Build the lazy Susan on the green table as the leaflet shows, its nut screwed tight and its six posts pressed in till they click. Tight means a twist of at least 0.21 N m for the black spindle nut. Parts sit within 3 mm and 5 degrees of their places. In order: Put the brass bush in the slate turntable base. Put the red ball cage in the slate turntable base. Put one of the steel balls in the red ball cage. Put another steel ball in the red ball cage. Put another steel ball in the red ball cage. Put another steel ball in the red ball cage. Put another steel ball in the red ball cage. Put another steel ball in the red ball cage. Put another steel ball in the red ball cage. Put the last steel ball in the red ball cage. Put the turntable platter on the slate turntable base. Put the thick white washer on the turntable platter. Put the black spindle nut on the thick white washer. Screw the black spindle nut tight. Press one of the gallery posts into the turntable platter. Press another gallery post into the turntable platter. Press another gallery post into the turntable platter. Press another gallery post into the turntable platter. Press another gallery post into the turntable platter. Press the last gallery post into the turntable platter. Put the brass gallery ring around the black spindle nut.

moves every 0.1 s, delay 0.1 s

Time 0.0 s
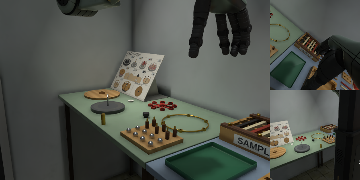C514 R542508385500600500580500561115t519487648i527625649m505626650r484626645e459475417

hold
B496500500
B485500500
B471500500
B460500501
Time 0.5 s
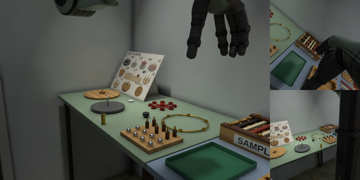C514 R539509384499600500580501561115t519487648i527625649m505626650r484626645e457475416

B454500501
B453500500
B458500500
B469500501
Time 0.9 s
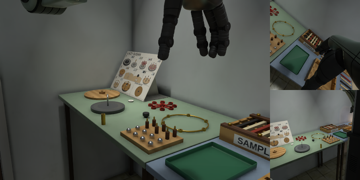C514 R522508370500600500580500561115t519487648i527625649m505626650r484626645e441475404

B483500501
hold
hold
hold
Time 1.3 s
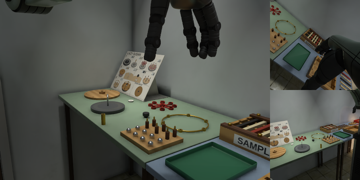C514 R517508367500600500579500561115t519487648i527625649m505626650r484626645e434475399

hold
hold
hold
hold
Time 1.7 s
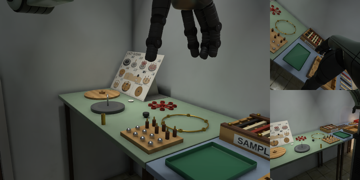C514 R518508367500600500579500561115t519487648i527625649m505626650r484626645e435475399

hold
hold
hold
R499501500
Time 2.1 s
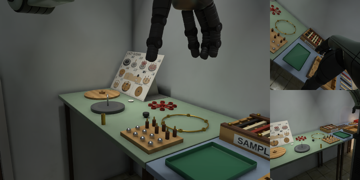C514 R518508367500600500579500561115t519487648i527625649m505626650r484626645e435475399

R500506500e500506500
R500513500e500513500
R500518500e500519500
R500523500e500522500
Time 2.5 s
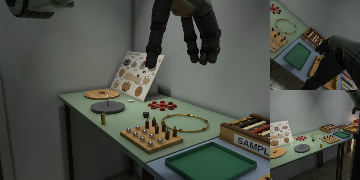C514 R518514367500600500579500561115t519487648i527625649m505626650r484626645e435480399

R500526500e499523501
R500524500e499522501
R500521500e500521500
R500520500e500521500
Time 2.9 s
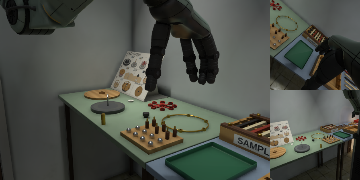C514 R518523367500600500579500561115t519487648i527625649m505626650r484626645e434488399

R500521500e500521500
R500521500e500521500
R500521501e500521500
R500519501e500520500
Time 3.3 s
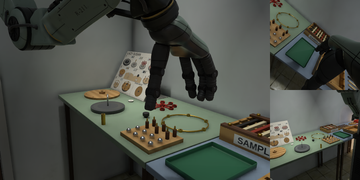C514 R518533367500600500579500561115t519487648i527625649m505626650r484626645e434497399

R500518500e500520500
R500520500e500521500
R499520500e500521500
R499515500e500519499
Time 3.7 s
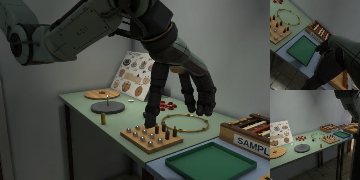C514 R518542367500600500579500561115t519487648i527625649m505626650r484626645e435506399

R500508500e501513499
hold
hold
hold
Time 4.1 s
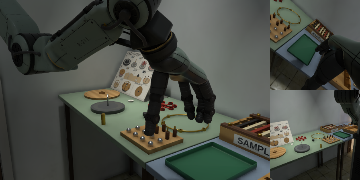C514 R518545367500600500579500561115t519487648i527625649m505626650r484626645e435512399

hold
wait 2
Ri498500500m500485500r500494501
Ri495500500m500453488r500468498
Ri494500499m502434460r501430472
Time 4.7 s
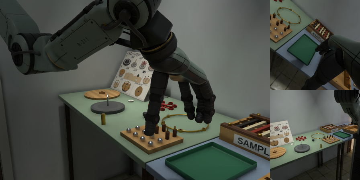C514 R518545367500600500579500561114t519487648i526625649m505615650r484621646e435512399

Ri495500499m503449444r503433442
Rm503477456r507465443
Rm501495480r503493467
Rm500499494r499500489
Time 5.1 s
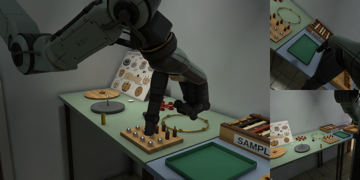C514 R518545367500600500580500561083t519487647i520625648m508553595r487548592e435512399

Rr500500495
hold
R499501502t500502501i499491502
R496502507t500505501i499488502
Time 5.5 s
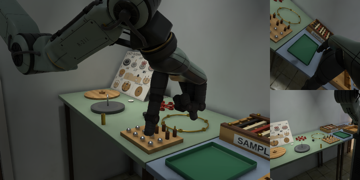C514 R518545367500600500579500561082t520487647i520625648m508552590r487549580e435512399

R493503515t500508501i500486501
R488506528500499500500t500510501i500489500
R482509540t500510500i500490500
R479511546501498500500t500506500i500490500
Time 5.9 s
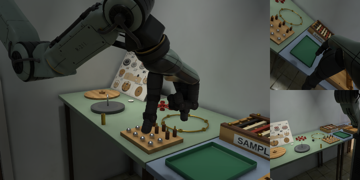C514 R514547377500600500579500561064t520496649i519607650m508552589r487549580e430523407

R478511548501497500500t500504498i500489500
R478511549501496500500t500503499i500489500
R478512549501496500500t500507500i500490500
R478512549502496500500t500509500i500495500
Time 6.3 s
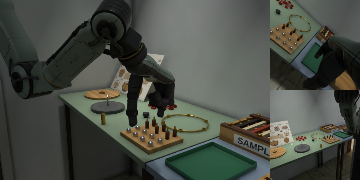C514 R505551395501600500577499564052t520503649i519595650m508552589r487549580e423534417

R477511549502496500500t500511500i500495500
R477511549502496500500t500511500i500496500
R478511549501496500500t500511500
R478512549501496500500t500511500
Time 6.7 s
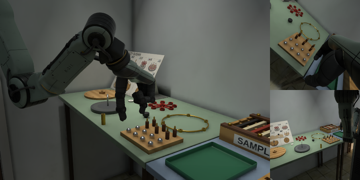C514 R496556417502600501573498568036t520515649i520588650m508552589r487549580e413544429

R478512549502495500500t500504499i500494499r500500499
R478511549502496500500t501514497i502483496m500500497r500500497
R478511548501496500500t500501500i500501500m500500501r500499500
R478511548501496500500t500503500i500501500m500500501
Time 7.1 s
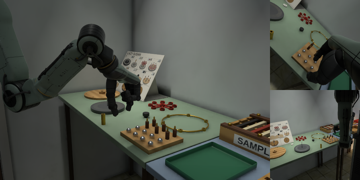C514 R485561441503600502568496573016t520529647i521576648m508552588r487549578e398552444

R478511548502496500500t499496501i498509502r500500502
R478511548502496500500i499504501
R478512548502496499500
R478512548502497499500
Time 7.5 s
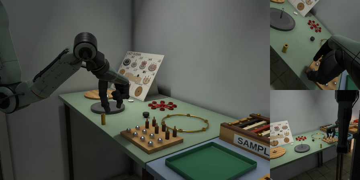C514 R477566460503600503565496576022t520527648i520585650m508552589r487548580e388555450

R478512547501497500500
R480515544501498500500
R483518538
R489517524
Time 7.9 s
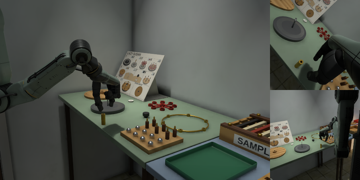C514 R467572481503600504561495579023t519526648i520586650m508552589r487548580e375556454

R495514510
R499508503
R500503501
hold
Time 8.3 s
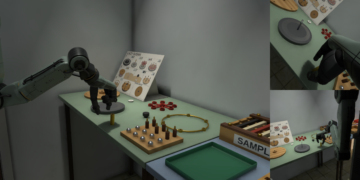C514 R464577488504600505561494579023t519526648i520586650m508552589r487549580e369556454

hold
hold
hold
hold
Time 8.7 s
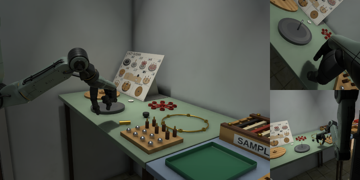C514 R464578488504600505561494579023t519526648i520586650m508552589r487549580e369556454

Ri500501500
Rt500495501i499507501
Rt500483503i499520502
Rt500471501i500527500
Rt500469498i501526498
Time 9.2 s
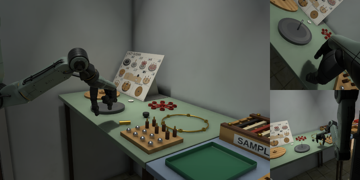C514 R464578488504600505561494579043t519514651i519600652m508552589r487549580e369556454

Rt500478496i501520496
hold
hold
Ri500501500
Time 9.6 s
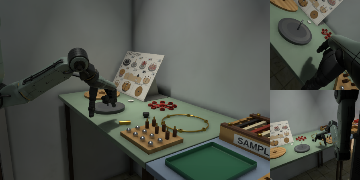C514 R464578488504600505561494579082t519487647i520625648m508552589r487549580e369556454

hold
R500499500t500507502i500492502
R500494500t500510502i500488502
R501488500t501513501i500489501
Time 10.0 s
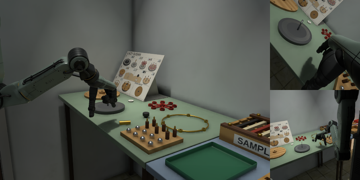C514 R464577488504600505561494579076t519491648i520620650m508552589r487549580e369556454

R506487500499498497500t500512500i500491500
R511489500498495494500t500510500i500492500
R511494500497492491500t500509500i500491500
R510500500497490489500t500508497i500490494
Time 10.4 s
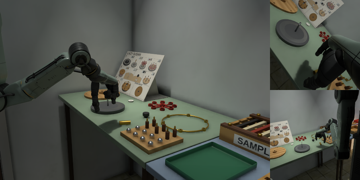C514 R468572488512599502555492583053t520507649i520605650m508552589r487549580e372556455

R510503500496490487500t500510490i500489488
R510504500496490486500t501510484i501491484
R509505500496489486500t501507486i502492487
R509506500496489487500t502505490i502491493
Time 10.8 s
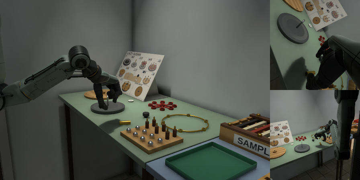C514 R473573488529596500541488591033t521519636i521592635m508552589r487549580e371556454

R510506500496490487500t502507495i501496497
R510506499496490486500t501505497i501498499
R509506499496489486500i500499500
R508506499496489487500
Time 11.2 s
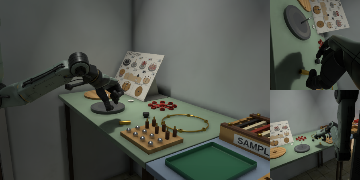C514 R478576487548588500522488597024t522526629i523586630m508552589r487549580e368556454

R510506499496489487500t500502500
R511507499496490487500i500497499r500500499
R511508499496490487500t500500501i500499499
R510509499496489487500t500501500
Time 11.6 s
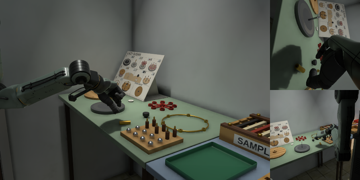C514 R483578487564577504504491600021t522528629i523584630m508552589r487549580e366556455

R511511499496490487500
R512515499497492489500r500500501
R510516499498495493500
R506514500
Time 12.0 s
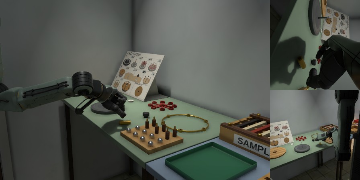C514 R489583487575565510489497599020t522529629i523584630m508552589r487548580e367556455

R502508500
R500503500
hold
hold
R500506501500495500500
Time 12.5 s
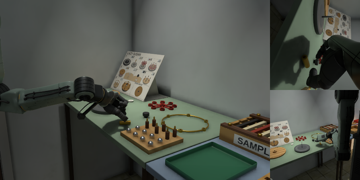C514 R490586487576564510488498599020t522529629i523584630m508552589r487549580e368556455

R499513502500492500500
R500515501500494500500
R500514500
R500510500
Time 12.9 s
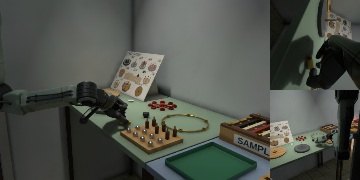C514 R490591488575564517480498598020t522529629i523584630m508552589r487549580e371556455

R500506500
hold
R500501500
Rt500499500
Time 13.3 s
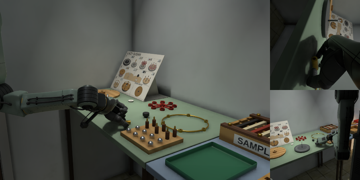C514 R490594488575564517480498598020t522529628i523584630m508552589r487549580e371556455

hold
Rt500501500i500499500
Rt500504500i500496500
hold
Rt501504500i501496500
Ri501496500
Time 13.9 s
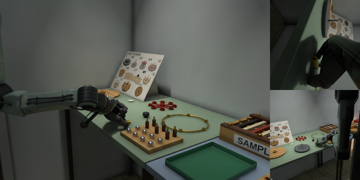C514 R490594488575564517480498598015t522532628i523580630m508552589r487549580e371556455

Ri500496500
Rt500502500i500496500
Rt500503500i500496500
Rt500504500i500496500
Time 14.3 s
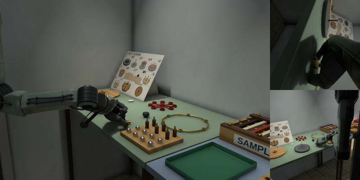C514 R490594488575564517480498598010t522535628i524575630m508552589r487549580e371556455

Ri500496500
Rt500503500i500496500
R500500500t500503500i500496500
Rt500498500i500495500
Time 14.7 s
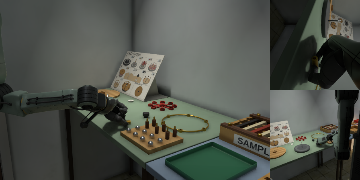C514 R490594488575564517480498598004t522538629i524571631m508552589r487549580e371556455

Rt500500499i500499499r500500499
Rt501503498i501498498m500500498r500500497
Rt501507497i501496497m500500496r500500496
Rr500500496
Rt501505499m500500496r500500496
